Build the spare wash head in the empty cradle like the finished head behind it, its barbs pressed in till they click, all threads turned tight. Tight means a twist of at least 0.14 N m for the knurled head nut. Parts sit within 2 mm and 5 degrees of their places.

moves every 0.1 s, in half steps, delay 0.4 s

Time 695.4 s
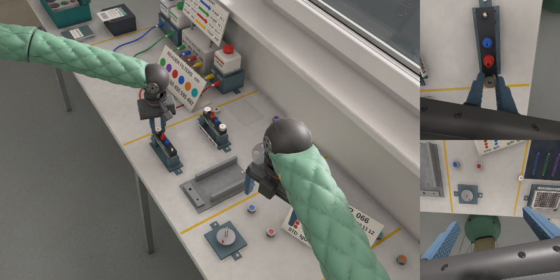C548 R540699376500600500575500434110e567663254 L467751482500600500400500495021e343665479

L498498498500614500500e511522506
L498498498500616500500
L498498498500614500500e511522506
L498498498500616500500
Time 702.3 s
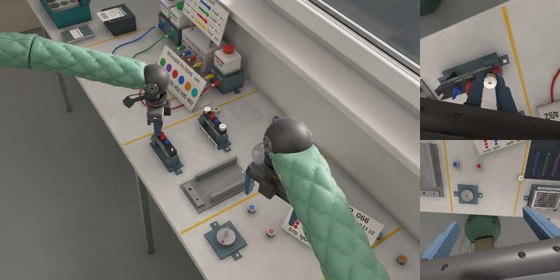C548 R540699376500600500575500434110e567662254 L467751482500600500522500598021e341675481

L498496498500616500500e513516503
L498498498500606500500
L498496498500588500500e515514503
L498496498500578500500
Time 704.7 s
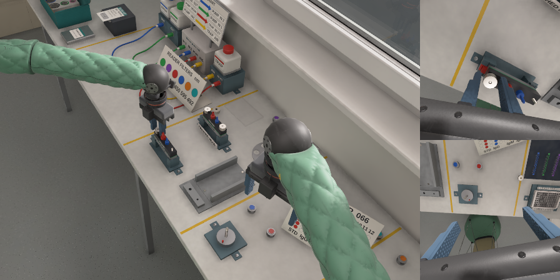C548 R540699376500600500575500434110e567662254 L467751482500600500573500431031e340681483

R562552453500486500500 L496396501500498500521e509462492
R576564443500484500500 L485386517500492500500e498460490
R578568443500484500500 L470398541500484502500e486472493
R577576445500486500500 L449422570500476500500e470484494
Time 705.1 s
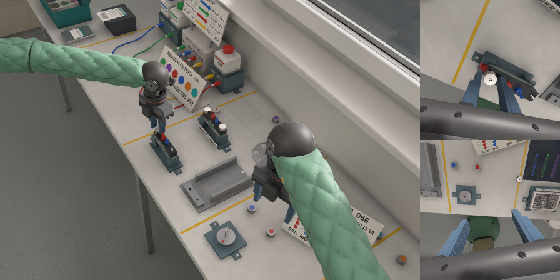C548 R543702374500600500576500435070e568666250 L467746482500600500573500431029e340678482

R566580454500488498500 L434446587500470500500e462496496
R550594463500490498500 L427456599500466500500e458500494
R536606474500492498500 L427454601500464500500e464500495
R518614486 L429454599500466500500e473498495
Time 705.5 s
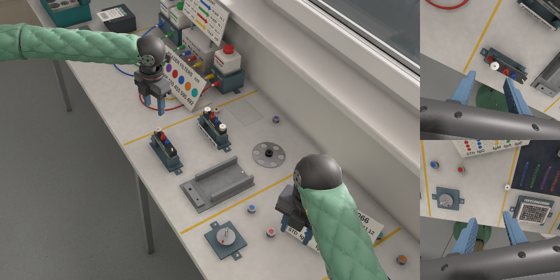C548 R557714365499600500582500443044e568675240 L464727486500600500577500436050e336672480

R507616493 L429454599500466500500e474498495
R498604498 L428456597500466502500e483498495
R496586499 L432456594500466502500e491498498
R498558498 L436458587502470500500e496496499
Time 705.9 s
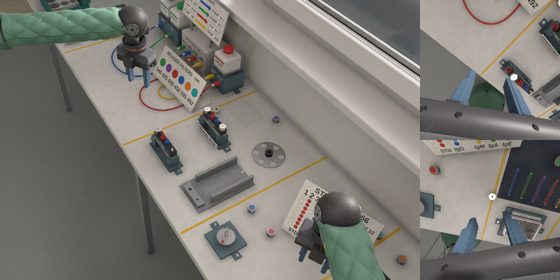C548 R569733357500600500586500449044e568684231 L450717505500600500589499455050e326671479

R498536498 L444464575502474500500e502494500
R498514498 L460474551502482500500
R498504498 L476482532500488502500
L489490515
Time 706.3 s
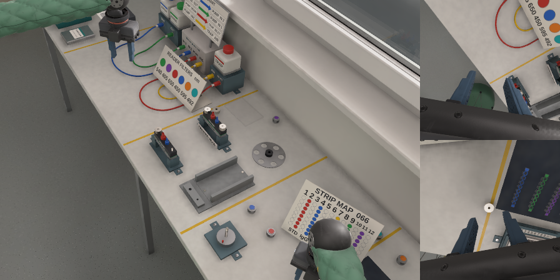C548 R570757356500600499586500450044e568692230 L434707528500600499598500480050e318670477

hold
L500498498502500500500
hold
L497496496
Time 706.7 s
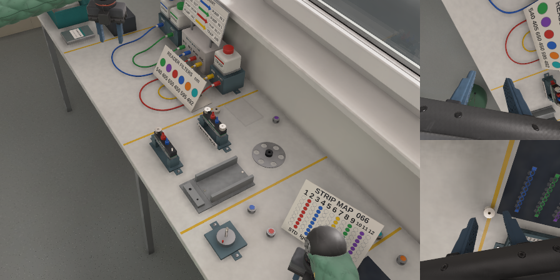C548 R569761356500600500586500450044e568692230 L426702538500600499600500493050e317669476

hold
hold
R500496498
R500494498
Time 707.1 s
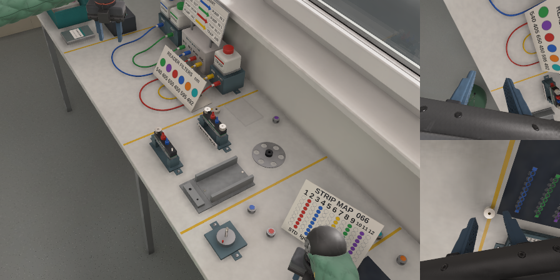C548 R569761356500600500586500450044e568692230 L426702538500600500600500493050e317669476

hold
R498496498
hold
hold
R498516498
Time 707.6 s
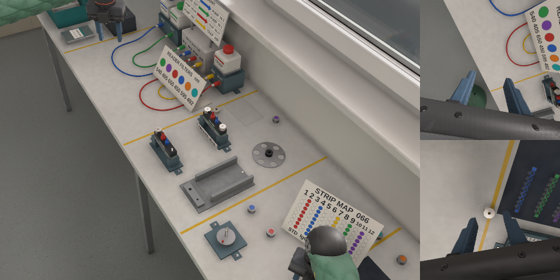C548 R570760356500600500586500450044e568692230 L426702538500600500600500493050e317669476

R498534498
R498540498500500502500
R500532500
R500518498
R498504498
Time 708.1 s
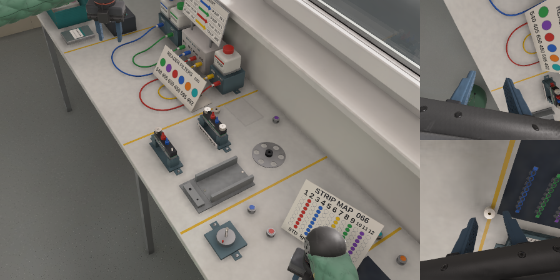C548 R569764356500600499586500450044e569693230 L426702538500600500600500493050e317669476

hold
R498496500502500500460
R500498500502500500460
R500498498500500500460
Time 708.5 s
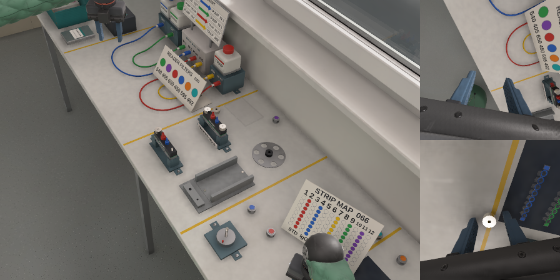C548 R569769356499600500586500450044e569695231 L426702538500600500600500493050e317669476

R500498498500500500474
hold
hold
hold
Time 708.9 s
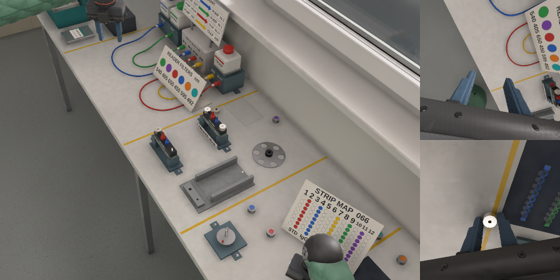C548 R569769356500600500586501450021e569695230 L426702538500600500600500493050e317669476

hold
R498480498
R498458498e502484510
R498422498e500472508
R500394498e499470506
R500378500e499466513
R498370502
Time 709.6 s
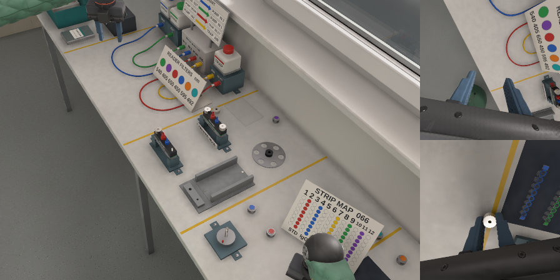C548 R569767356499600500586501450020e569695230 L426702538500600500600500493050e317669476

R488374511498498498500
R477384525498496498500
R454414554500492500500e513454571
R434446577500490500500e516454595
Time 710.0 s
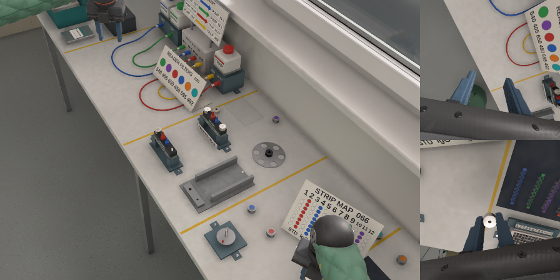C548 R569743356500600501586501450020e568687229 L426702538500600500600500493050e317669476

R423476590500490500500e516462607
R418490597500488500500e514468618
R418498597500488500500e511472620
R419498592502488500500e506478619
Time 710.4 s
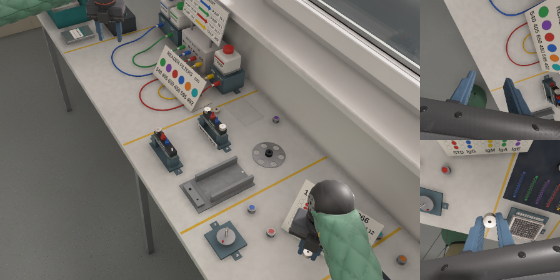C548 R561725366500600500589500454020e569678240 L426702538500600500600500493050e317669476

R419498592502488502500e502482620
R419498594502488502500e497486625
R421498594500488500500e491486626
R421498592500488500500e485486626
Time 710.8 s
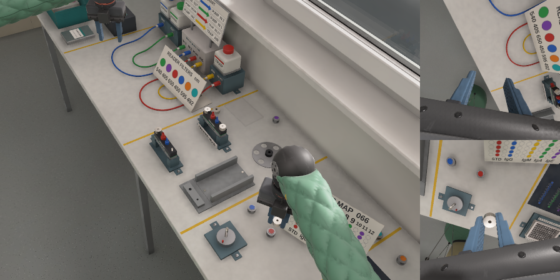C548 R546724384500600499592499460020e570673257 L426703538500600500600500493050e317669476

R419498594502488500500e481488624
R419498594502488502500e475492626
R419498594502488500500e471496625
R419498594502488500500e465498626
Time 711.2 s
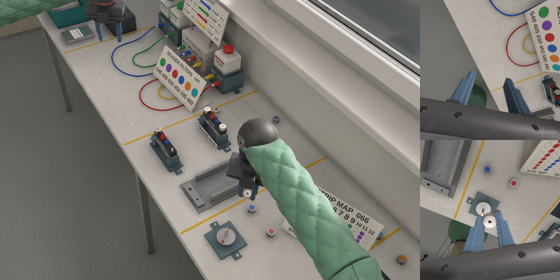C548 R527724406500600499595499470020e568667286 L426703538500600500600500493050e317669476

R419496594502488500500e458500625
R421496592500488500500e455504620
R421498592500488500500e449506619
R419498594502488500500e443508620
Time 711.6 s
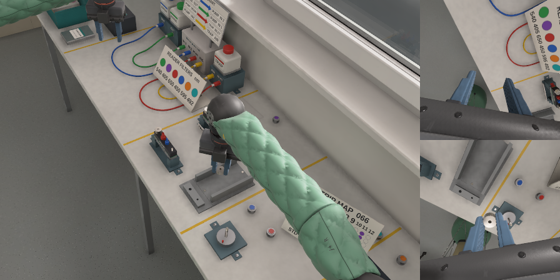C548 R510724426500600500598500478020e562664310 L426702538500600500600500493050e317669476

R421508592502488502500e440514615
R428522584502490502500
R441546569502492500500
R457564548502494500500
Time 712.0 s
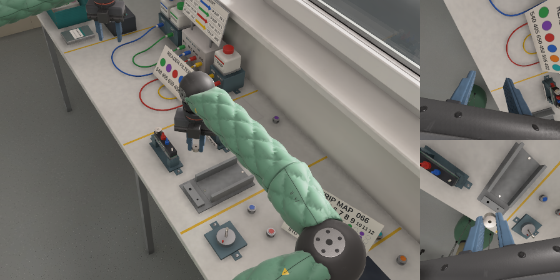C548 R493724446500600499599500486020e551663333 L426702538500600500600500493050e317669476

R477578525
R490576510e490546533
R498560500500498500500
R499538496
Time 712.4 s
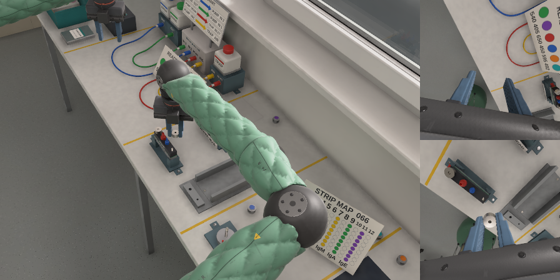C548 R480733460500600499600500492020e542668350 L426703538500600500600500493050e317669476

R499516496
hold
hold
hold
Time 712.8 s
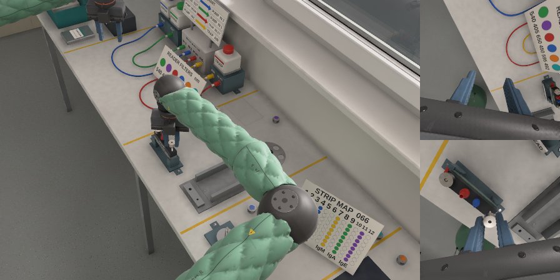C548 R479746462500600500600500494020e541673353 L426702538500600500600500493050e317669476

hold
hold
R501496496
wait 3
R502498498
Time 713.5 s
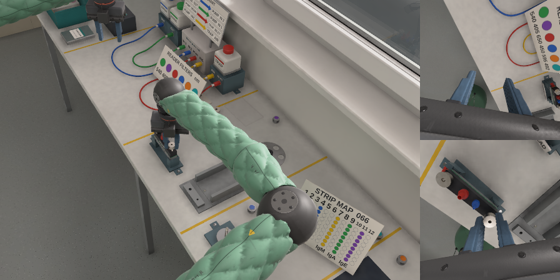C548 R479747462500600500600500494020e542675353 L426702538500600500600500493050e317669476

R500500498
R500504498502500500500
R500506498
R502508498
R499508496
R499510496
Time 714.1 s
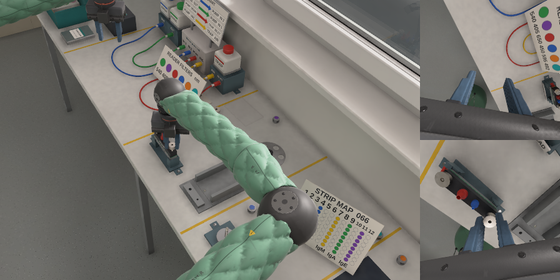C548 R479747462500600500600500494020e542675353 L426702538500600500600500493050e317669476

R500508498
hold
hold
R502502498500508500500
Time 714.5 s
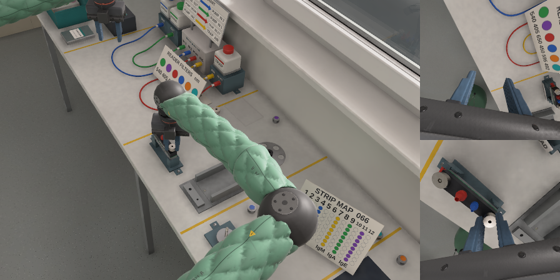C548 R479750462500600500600500494020e542676353 L426702538500600500600500493050e317669476

R499502496500546500500
R499502496500590500500e488492513
R499502496500612500500
R500502498500618500500
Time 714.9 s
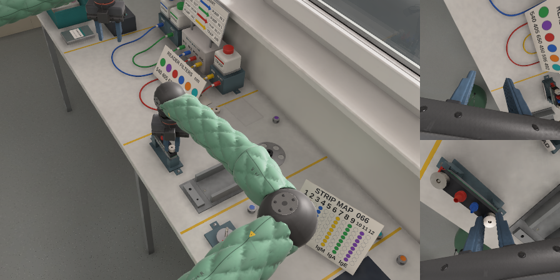C548 R479750462500600500600500494020e542677353 L426702538500600500600500493050e317669476

R500500498500616500500e484486513
R500500498500620500500
R500500498500618500500
R502500498500620500500e480480514
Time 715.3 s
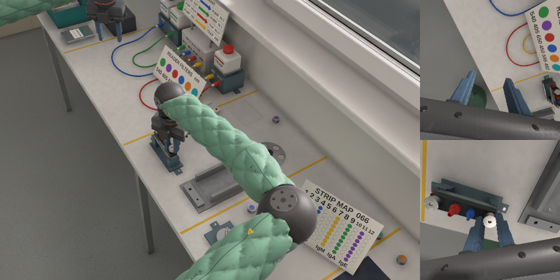C548 R479750462499600500584501445020e541674353 L426702538500600500600500493050e317669476

R502500498500618500500
R502500498500620500500
R502500498500616500500e479478515
R502500498500616500500
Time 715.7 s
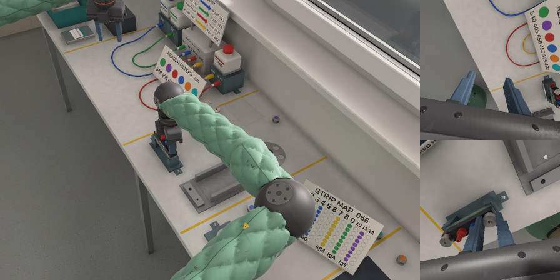C548 R479750462500600500506500400020e538667353 L426702538500600500600500493050e317669476

R501500496500620500500
R501500496500622500500e471472516
R501498496500624500500
R501498496500626500500
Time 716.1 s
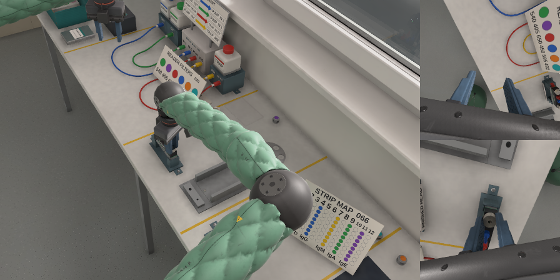C548 R479750462500600500438500422020e536661353 L426702538500600500600500493050e317669476

R501498496500626500500e465468518
R501498496500622500500
R501498496500624500500
R501498496500624500500e452464522
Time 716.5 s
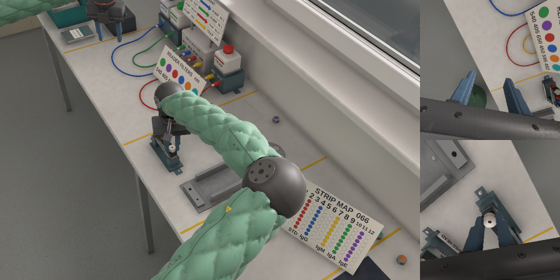C548 R479750463500600500400500507020e530651354 L426703538500600500600500493050e317669476

R501498496500624500500
R501498496500622500500
R501496496500622500500
R501496496500622500500
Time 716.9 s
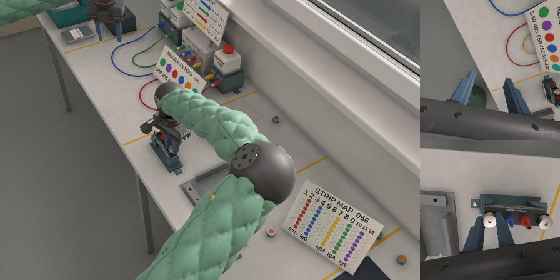C548 R479751462500600500433500574020e524643355 L426702538500600500600500493050e317669476

R501496496500602500510
R501496496500554498505
R501496496500516498500
hold
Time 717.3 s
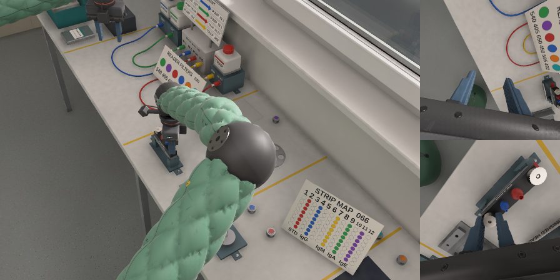C548 R479751462499600500514500599020e514633356 L426702538500600500600500493050e317669476

R500496498500478500500
R498496498500430500500
R498496498500392500500e555560507
R502498498500374500500
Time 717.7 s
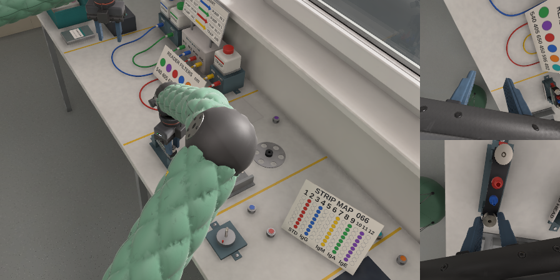C548 R479751462500600500557500582025e507627357 L426702538500600500600500493050e317669476

R500498498500372500500
R500498498500374500500e550570506
R497496496500374500500
R499496496500378500500
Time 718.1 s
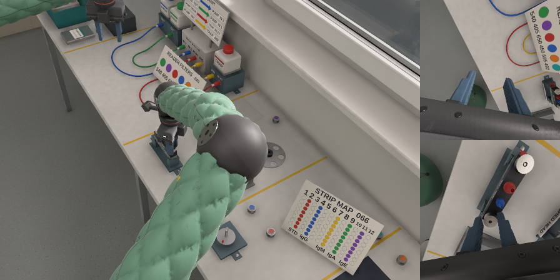C548 R479750462500600500507500600025e516634356 L426702538500600500600500493050e317669476

R499498496500380500500e536564507
R502498498500382500500
R500498498500378500500e526560509
R500498498500380502500
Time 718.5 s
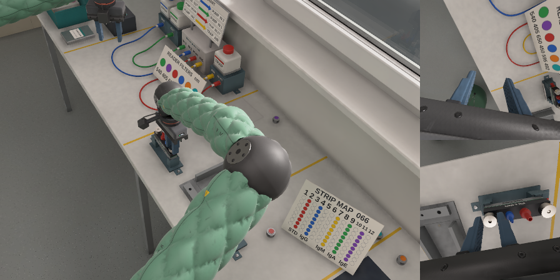C548 R479750462500600500434500576025e524643355 L426702538500600500600500493050e317669476

R498498498500378502500e520556510
R500496498500378500500
R499496496502380500500
R499498496500380500500e514550509
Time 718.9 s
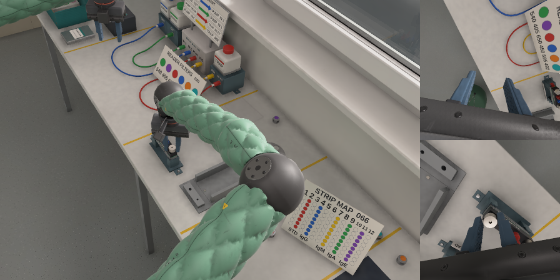C548 R479750462500600500400500501025e531652354 L426702538500600500600500493050e317669476

R502498498500380500500
R500498498500380500500
R499498496500380500500e508546511
R499498496500380500500
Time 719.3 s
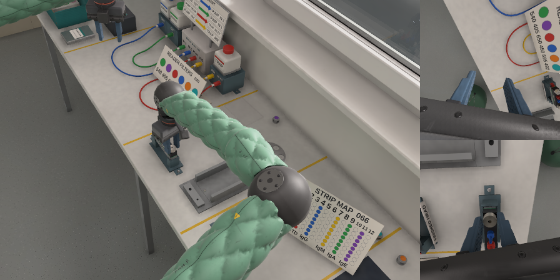C548 R479750462500600500434500425025e536661353 L426702538500600500600500493050e317669476

R500496498500382500500
R500496498500386500500e502536512
R500498498500384500500
R499496496500386500500
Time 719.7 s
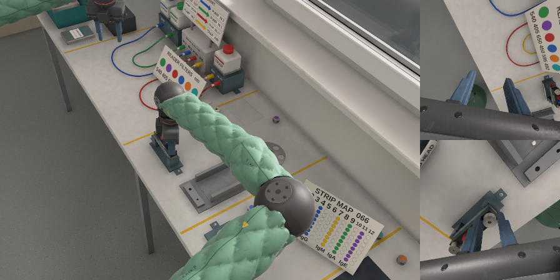C548 R479751462500600500513500401025e539668353 L426702538500600500600500493050e317669476

R499498496500386500500e502536510
R502496498502398500474
R500496498502440500500
hold
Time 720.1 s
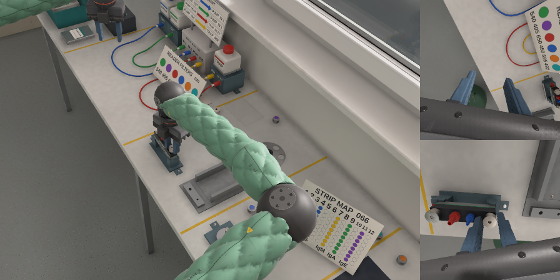C548 R479750462500600500587500451025e542676353 L426702538500600500600500493050e317669476

hold
R500498498500514500500
R500498498500554500500
R500498498500594500500e488488511
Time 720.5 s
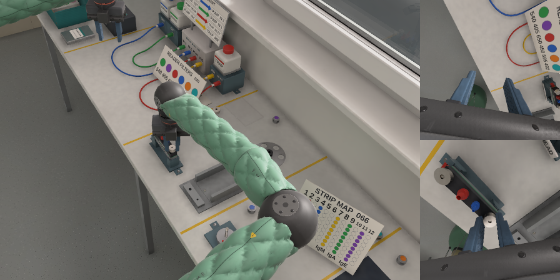C548 R479750462500600501600500505021e542678353 L426702538500600500600500493050e317669476

R499498496500612500500
R499498496500614500500
R502498498500614500500e488490511
R502498498500616500500
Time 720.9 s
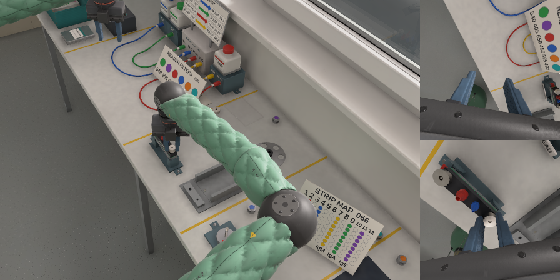C548 R479750462500600500600500492021e542678353 L426702538500600500600500493050e317669476

R502498498500616500500e484482511
R501498496500618500500
R501498496500622500500e482478512
R501498496500620500500
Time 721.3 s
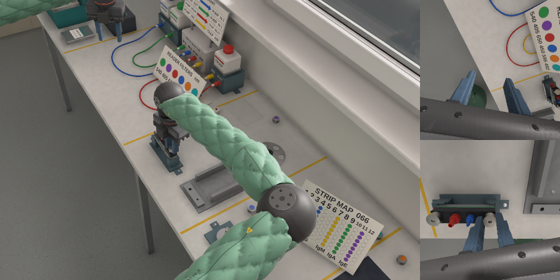C548 R479750462500600500563500423021e541672353 L426702538500600500600500493050e317669476

R501498496500622500500e479476515
R501498496500620500500
R501498496500620500500
R501498496500618500500e475474515
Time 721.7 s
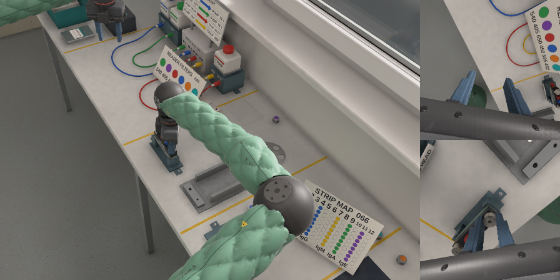C548 R479750462500600500485500401021e538666353 L426702538500600500600500493050e317669476

R501498496500618500500
R501498496500620500500
R501498496500620500500e465468518
R501498496500622498500
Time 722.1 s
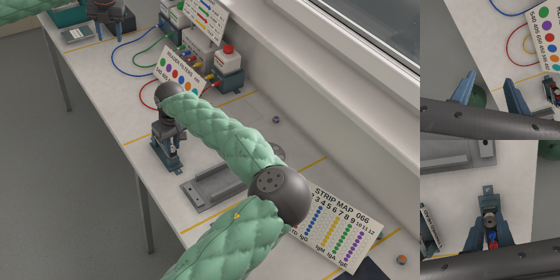C548 R479750462500600500410500456021e534657353 L426702538500600500600500493050e317669476

R499498496500622498500
R501498496500622500500
R501498496500622500500e453466522
R501498496500628500500
